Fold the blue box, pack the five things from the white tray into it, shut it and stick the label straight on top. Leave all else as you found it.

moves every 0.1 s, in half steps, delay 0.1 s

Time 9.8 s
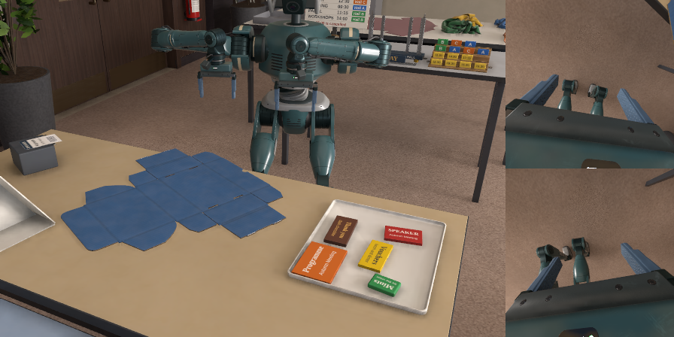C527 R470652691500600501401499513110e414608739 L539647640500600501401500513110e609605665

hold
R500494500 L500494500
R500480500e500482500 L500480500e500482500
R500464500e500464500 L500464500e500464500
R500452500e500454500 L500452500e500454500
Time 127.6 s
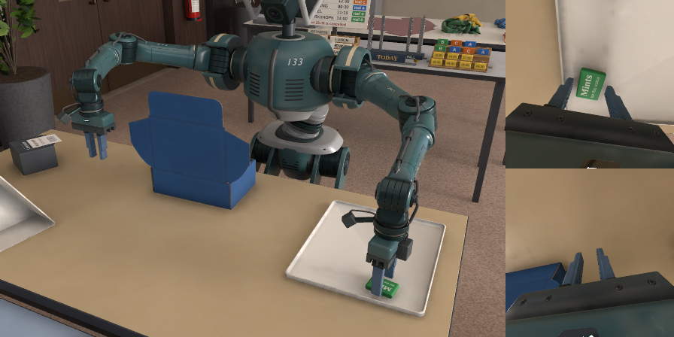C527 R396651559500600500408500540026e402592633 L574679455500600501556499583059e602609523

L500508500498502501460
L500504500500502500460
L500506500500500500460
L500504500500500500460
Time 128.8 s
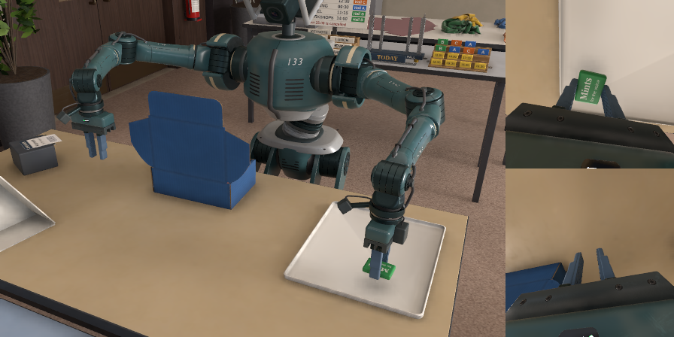C527 R396651559500600500408500540026e402592633 L571669460500600499547501588044e606604524

L437468604503460501500
L434482607503460501500e527484515
L433486609503460501500e514482509
L432488612503460501500e507484506
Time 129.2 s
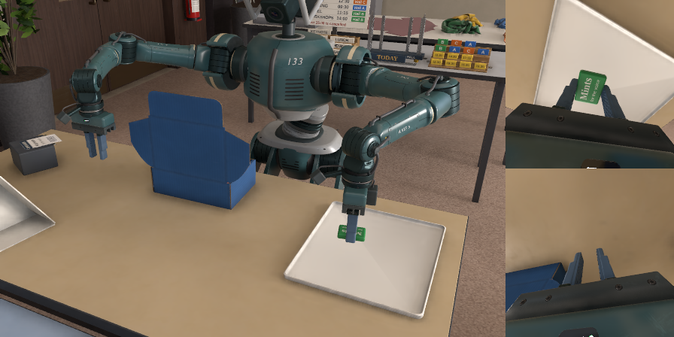C527 R396651559500600500408500540026e402592633 L558662481500600499520501598044e615599529

L432488612503460501500
L432488608503462501500
L431486610503460501500
L430488613503460501500e465480486
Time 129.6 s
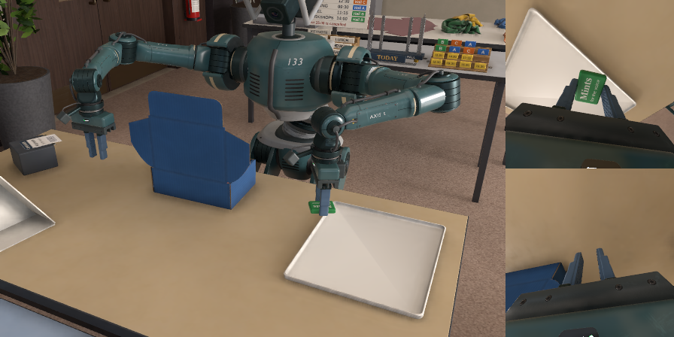C527 R396651559500600500408500540026e402592633 L546660502500600499494501600044e615596529

L428488609503460501500e452476482
L425490606503460501500e438476479
L418492600503462503500e419478478
L407492592503462501500e397476477
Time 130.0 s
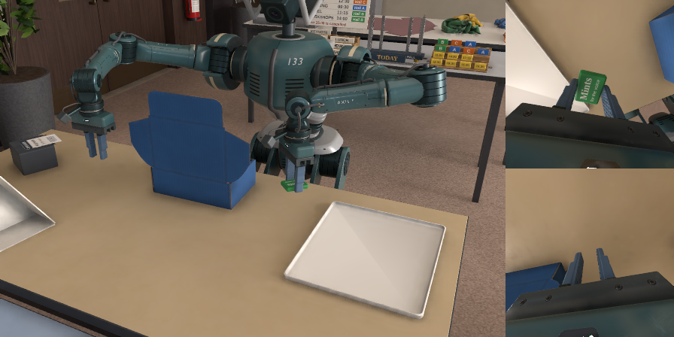C527 R396651559500600500408500540026e402592633 L531657525500600499465501594044e605591526

L398494580503460501500e384478482
L392498570503460501500e377482492
L386500565503460501500e371488500
L387500563503460501500e374492512
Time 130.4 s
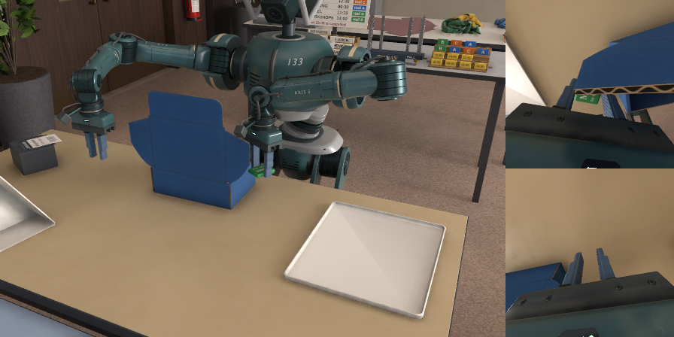C527 R396651559500600500408500540026e402592633 L508656544501600500437501577044e581586523

L386500561501460502500e376498522
L386500561501460502500e380498533
L384500562501460502500e382500543
L384500560501460502500e388502554
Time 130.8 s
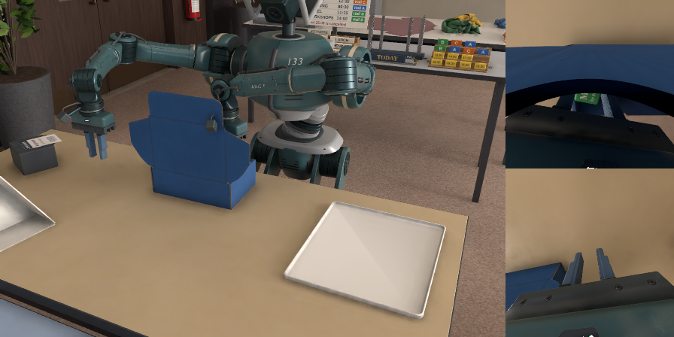C527 R396651559500600500408500540026e402592633 L484656557501600500417501556044e554585528

L405500549503468501500
L452500525501484502500
hold
hold
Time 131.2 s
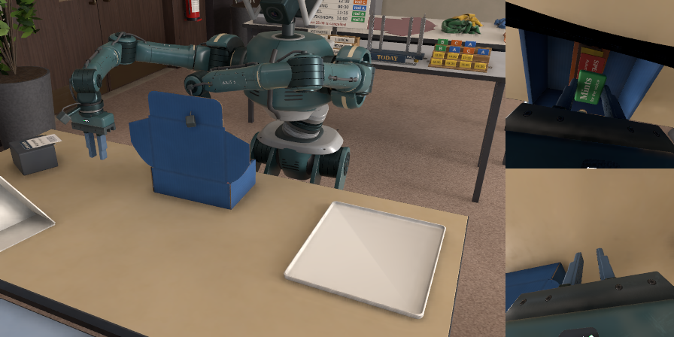C527 R396651559500600500408500540026e402592633 L468656566500600500408501540044e536586537

hold
L499524498
L499550498
L500564500
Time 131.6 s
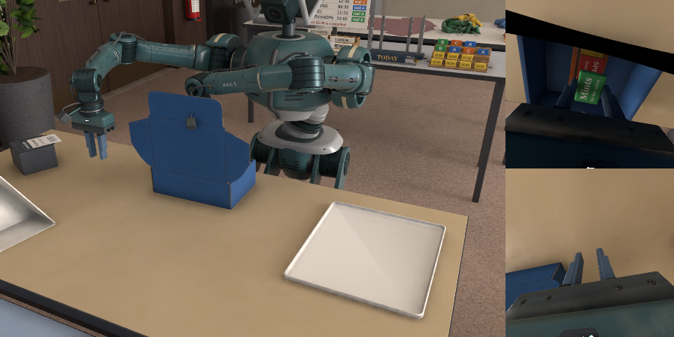C527 R396651559500600500408500540026e402592633 L469660566500600500408500540044e536587537

L500560500
L500546500
L500534500
L500520500
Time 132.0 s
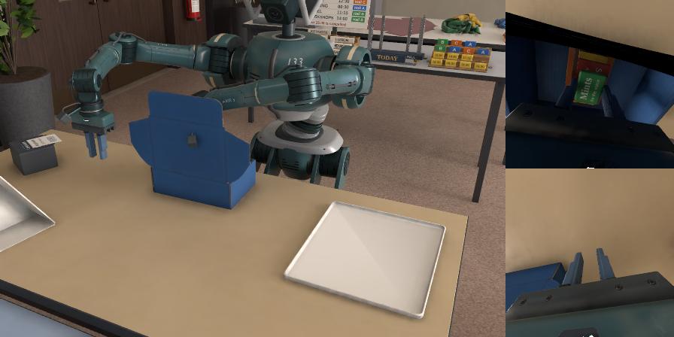C527 R396651559500600500408500540026e402592633 L468671565500600500408500540044e534594536

L500508500500500500513
L500504500
hold
hold
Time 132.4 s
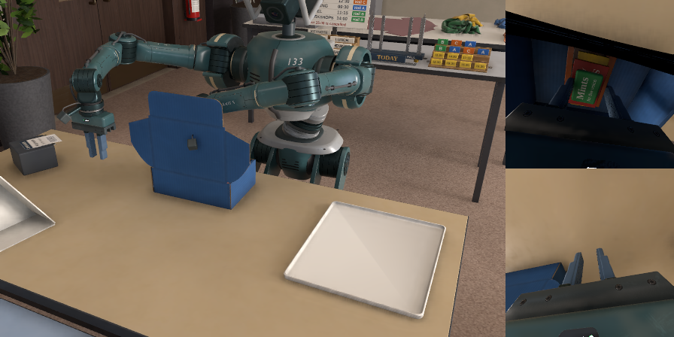C527 R396651559500600500408500540026e402592633 L468673566500600500408500540057e534595536

R501494504 L500498500
R511466528 L500474500e504482500
R521436554 L500444500501500502463e511464500
R528420568 L503420503e515454501
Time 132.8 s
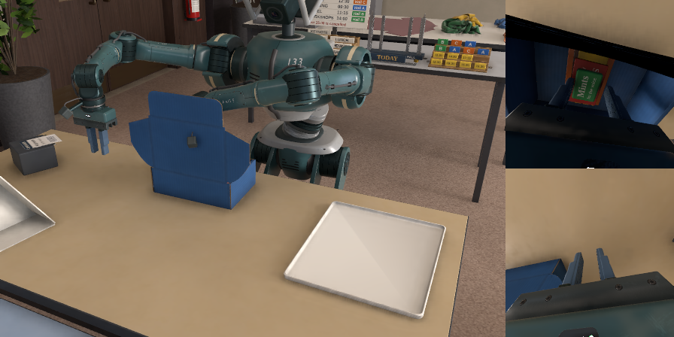C527 R398646562500600500408500539026e402592636 L468669565500600500408500540057e534594536

R526426563 L509414507e516454502
R515454539 L520414518e520452503
R506484515 L527424526e522456502
L521454520
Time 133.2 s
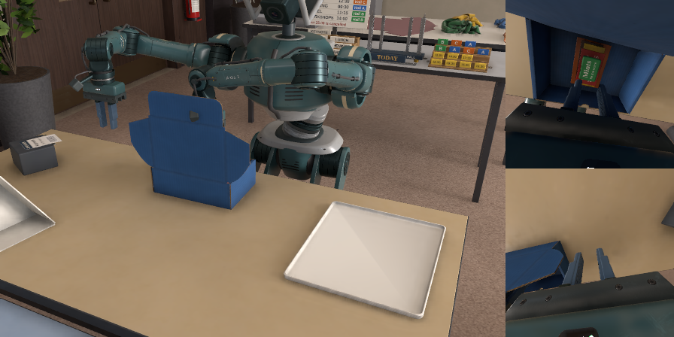C527 R402634573500600499408500539026e401590647 L471651568499600500408499540025e538584537

R500500500 L509484507
hold
R500500500
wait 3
R500498500 L498502501
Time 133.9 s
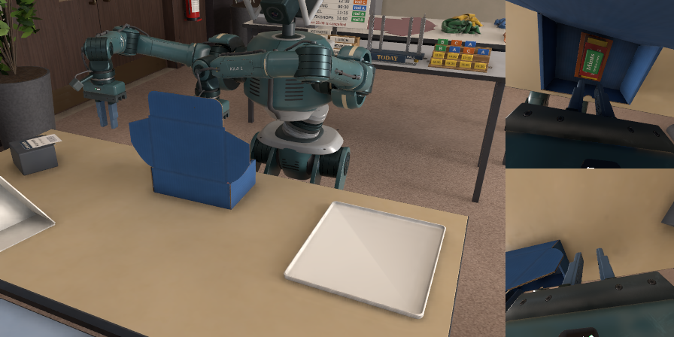C527 R402634573500600500408500539026e401590647 L473647570500600500408500540020e540580537

hold
hold
hold
B498498500
B494493501
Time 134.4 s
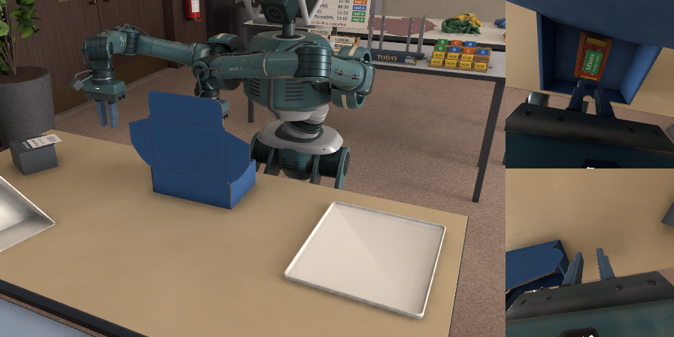C527 R402634573500600500408500539026e401589647 L473647570500600500408500540020e539580537

B488487502
B482480504
B477474505
R499500503 B473470505
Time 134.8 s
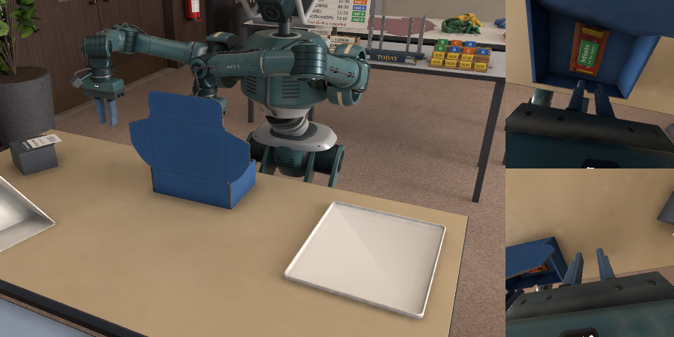C527 R400634580500600500408500539026e399589653 L470647578500600500408500539020e537580543

B470467505
B469466506
B470466506
L500500500 B470467506
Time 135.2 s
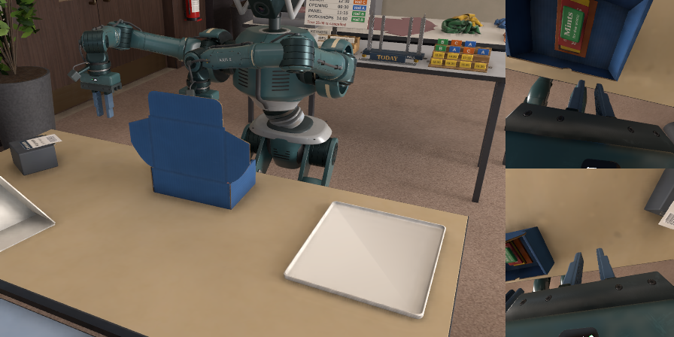C527 R393634596500600500407500537026e391589668 L464647594500600500407500537020e532580560

B473470506
B477474505
B482480503
B488487502
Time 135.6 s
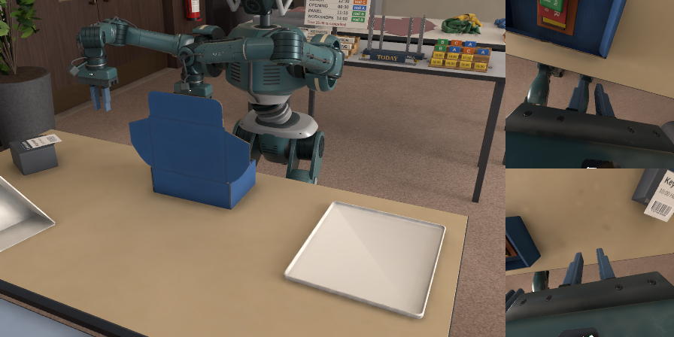C527 R388634608500600499407500536026e384590682 L459647607500600500407500536020e526580576

B494494501
hold
L501500497
hold
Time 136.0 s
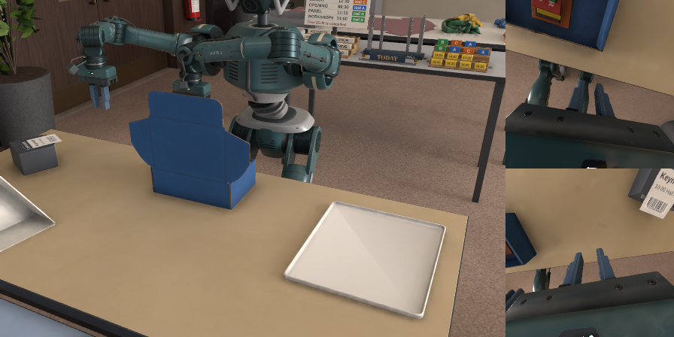C527 R386634611500600500406500535026e382590686 L457647612500600500407500536020e525580581

hold
hold
R521506477487472494474 L526470462492524514504
R543510456477446490500 L550440425487548527500
R555510447472436487500 L565426407485558534500
